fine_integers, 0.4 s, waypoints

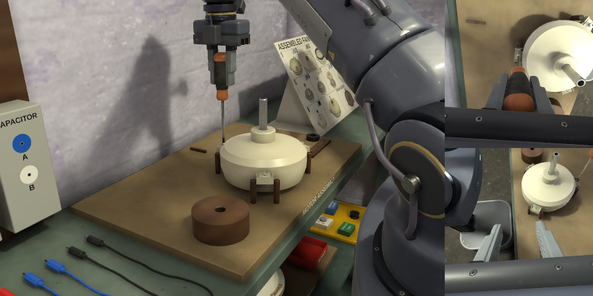R 330 -341 277, 1 70 -71, 100 0 1, 46. L 537 -124 231, 0 0 -100, -100 -2 0, 29. Base. Camera 60 577 405, 53 -77 -37, -83 -56 -3
33006,-34143,27735,-17650,-17689,-7314,4644,53677,-12390,23121,-22418,21934,21,2887,0,0,0

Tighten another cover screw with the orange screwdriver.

32993,-34114,27720,-17648,-17695,-7331,4644,53450,-12293,22829,-11567,29237,-40,41,9,-4,0
